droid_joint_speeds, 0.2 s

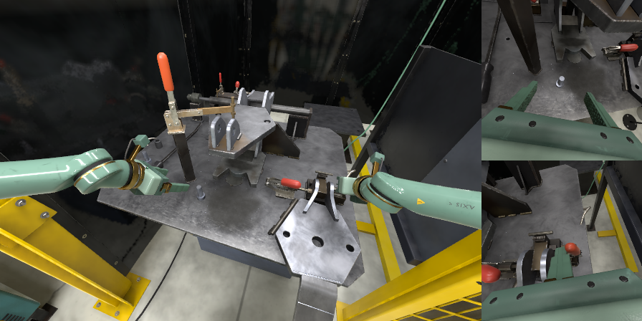R joints 99 36 -117 91 -159 48 71, 667 -186 101, 72 11 -69, 15 -99 0, 0. L joints 114 89 -124 132 -144 44 31, 470 327 162, 65 -24 -72, -35 -94 0, 91. Torso joints 272. Base. Head 17 41. Camera 174 25 564, 72 22 -66, 30 -95 0

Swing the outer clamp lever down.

[0.02, 0.11, 0.03, -0.06, 0.09, -0.17, -0.09, 1.00, 0.00, -0.01, 0.00, -0.01, 0.00, 0.00, 0.00, 0.18, 0.000, 0.000, 0.000, 0.00, 0.00, 0.00]
